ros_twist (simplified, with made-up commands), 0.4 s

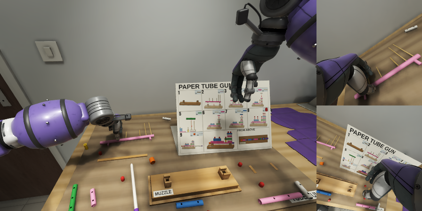R 540 -186 296, -50 0 -87, 87 0 -50, 27, tips 15 26 124, 24 68 125, 6 68 125, -10 41 66. L 589 247 56, 0 0 -100, -95 -31 0, 27, tips 15 -26 124, 24 -68 125, 6 -68 125, -10 -40 67. Base. Head 7 30. Camera 194 12 454, 86 11 -50, 13 -99 0

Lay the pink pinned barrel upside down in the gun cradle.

right_twist: {linear: {x: 0.000, y: 0.000, z: 0.000}, angular: {x: 0.00, y: 0.00, z: 0.00}}
right_gripper: {position: 0.027}
right_thumb: {thumb_x: 0.000, thumb_y: 0.000, thumb_z: 0.000}
right_index: {index_x: 0.000, index_y: 0.000, index_z: 0.000}
right_middle: {middle_x: 0.000, middle_y: 0.000, middle_z: 0.000}
right_ring: {ring_x: 0.000, ring_y: 0.000, ring_z: 0.000}
left_twist: {linear: {x: 0.004, y: 0.005, z: -0.020}, angular: {x: 0.00, y: 0.00, z: 0.02}}
left_gripper: {position: 0.027}
left_thumb: {thumb_x: 0.000, thumb_y: 0.000, thumb_z: 0.000}
left_index: {index_x: 0.000, index_y: 0.000, index_z: 0.000}
left_middle: {middle_x: 0.000, middle_y: 0.000, middle_z: 0.000}
left_ring: {ring_x: 0.000, ring_y: 0.000, ring_z: 0.000}
cmd_vel: {linear: {x: 0.000, y: 0.000}, angular: {z: 0.000}}
head: {pan: 0.00, tilt: 0.00}
